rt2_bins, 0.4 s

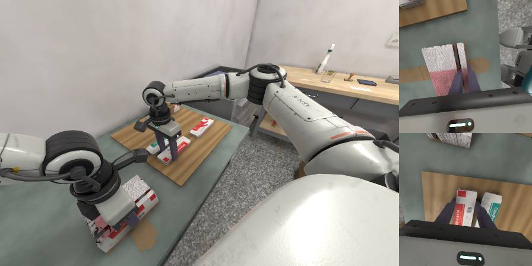R 516 -169 895, 0 0 -100, 95 30 0, 57. L 353 21 903, 0 0 -100, -97 -26 0, 14. Base. Camera 139 -50 1314, 62 -46 -64, -59 -81 0

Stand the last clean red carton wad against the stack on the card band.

0 128 128 128 128 128 128 147 123 127 126 129 128 128 197 128 128 128
